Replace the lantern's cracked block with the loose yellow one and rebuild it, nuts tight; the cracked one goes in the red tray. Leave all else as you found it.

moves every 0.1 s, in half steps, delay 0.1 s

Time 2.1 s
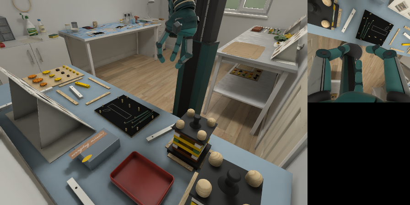C536 R515550384479598504436483575043t500467653i524514653m476514653e530534444

R413498488500500506500t500502500i499499500m501499500
R438512490498506506500t500503500i496498499m504498499
R465516496498508506500t500516495i485491492m515492492
Rt500500501i504502502m496502502
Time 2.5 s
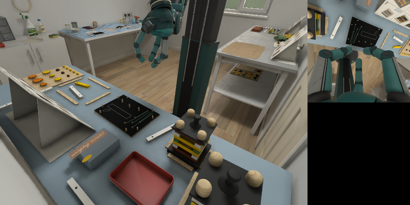C536 R497550382475597505439480577030t500473652i518511651m482511651e521530442

Rt500498502i507504503m493504503
Rt500492503
hold
B502500504
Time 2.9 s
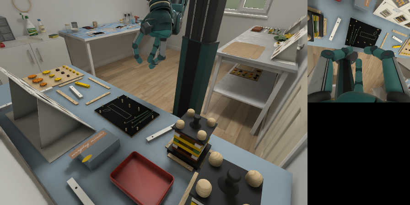C536 R497551382474596505440480577033t500474652i521512652m479512652e521530442

B507500513
B513500526
R499502496 B519501539
B525501550
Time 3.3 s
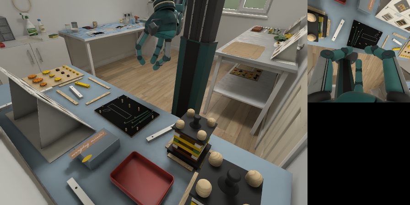C536 R501550377474596503436480574035t500474652i522513653m478513653e521530439

B530502558
R501502496 B534502566
B537502571
B539503575
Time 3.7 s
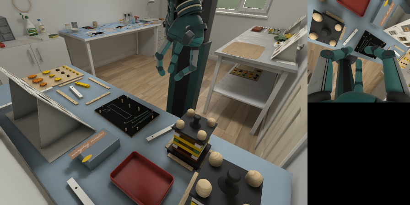C536 R515551361474597499425480563035t500474652i522513653m478513653e526530425

B539503577
B538503575
B536502569
B534502565
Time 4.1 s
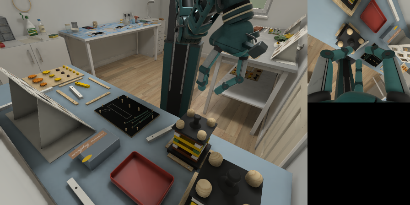C536 R543551341475597493411480542035t500474652i522513653m478513653e535530408

B530502557
B525501549
R499498502 B518501536
B512501525
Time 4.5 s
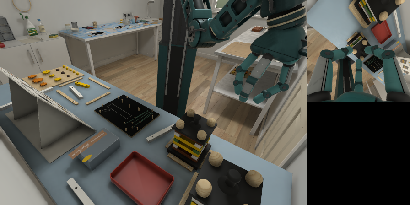C536 R562551332476596489406480527035t500474652i522513653m478513653e545530396

B506501512
R496498505
hold
hold
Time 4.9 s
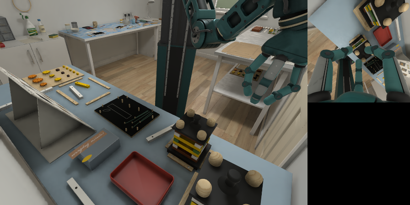C536 R566551331477596488405480524035t500474652i522513653m478513653e547530393

hold
hold
R488508515498520495500 B500500500
R474518535495542490500
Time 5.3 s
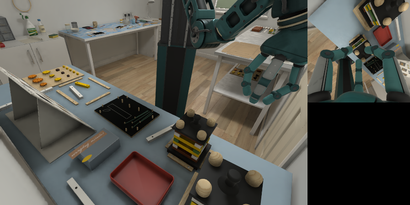C536 R566551331477597488405480525035t500474652i522513653m478513653e547530393

R462550552494560487500
R457582561495570485500
R457602559497576486500
R463602550496574488500
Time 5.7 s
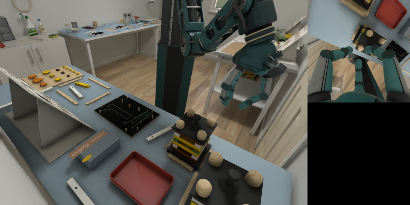C536 R559562341482598493421490561035t500474652i522513653m478513653e542543407

R475588533497558490500
R488566517498540493500
R495538507501520498500
R499512502500506500500
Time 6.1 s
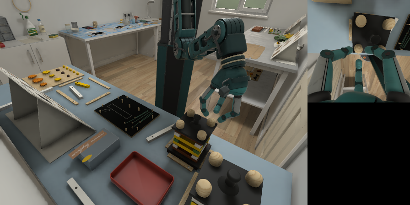C536 R553580349488599498455496589035t500474652i522513653m478513653e537552423

hold
hold
Rt500509500i491495500m509495500
Rt500510500
R500500500
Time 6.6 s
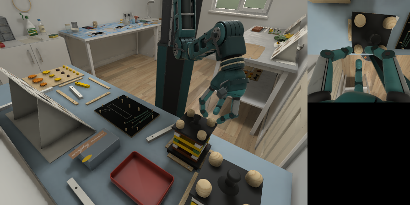C536 R553582349488599498457496590035t500474652i522513653m478513653e537552424

hold
hold
hold
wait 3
R501508498500504500500
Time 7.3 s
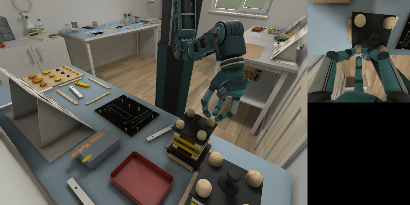C536 R553582349488599498457496590015t500484652i514508653m486508653e537552424

R501516498500508500500
R498522499
R498522499500494500500
R497514501506454502500
